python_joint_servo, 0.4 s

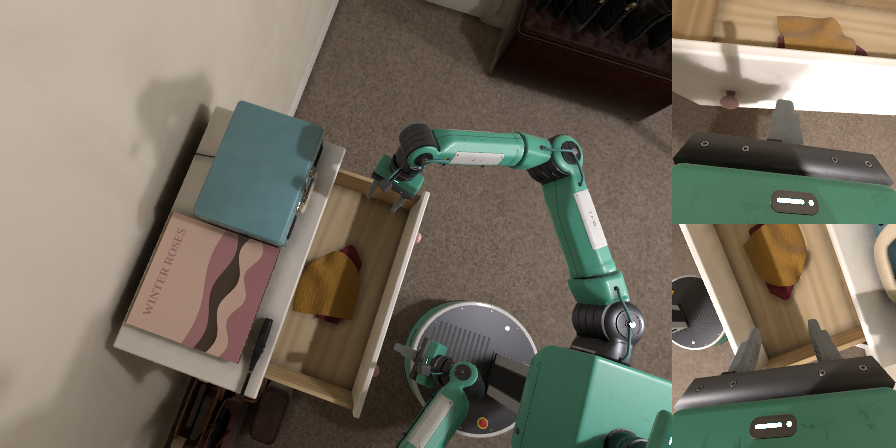R joints 98 58 -79 81 -69 90 -51, 659 -366 1099, 13 43 -89, 98 -21 3, 60. L joints 99 13 -105 129 -132 93 114, 477 -20 946, 70 -5 -71, -10 -99 -3, 0. Torso joints 578. Camera 701 -104 2081, 5 -16 -99, -94 -33 1
right.servo_j([1.703, 1.007, -1.373, 1.413, -1.199, 1.571, -0.891])
right.gripper.move(0.060)
left.servo_j([1.735, 0.229, -1.838, 2.255, -2.309, 1.623, 1.984])
left.gripper.move(0.000)
torso.move(0.578)

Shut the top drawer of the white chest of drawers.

right.servo_j([1.703, 1.008, -1.373, 1.414, -1.199, 1.570, -0.890])
left.servo_j([1.672, 0.158, -1.909, 2.232, -2.438, 1.735, 2.138])
